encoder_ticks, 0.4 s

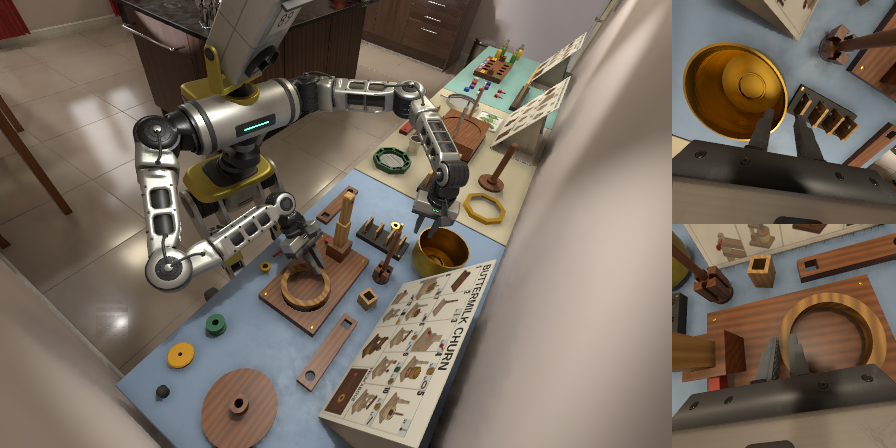R joints 60 27 -86 124 -158 90 80, 412 -24 835, 63 14 -77, 22 -98 0, 13. L joints 102 38 -109 73 -77 83 -30, 543 253 915, 0 0 -100, -89 -46 0, 30. Torso joints 357. Base. Camera 749 -394 1581, -42 52 -74, 68 72 12
2726,2358,1067,3462,253,3067,2954,13,3212,2479,812,2878,1167,2989,1710,30,357,0,0,2048

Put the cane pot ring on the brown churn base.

2725,2360,1067,3457,253,3060,2950,0,3212,2480,811,2878,1167,2989,1709,30,357,0,0,2048
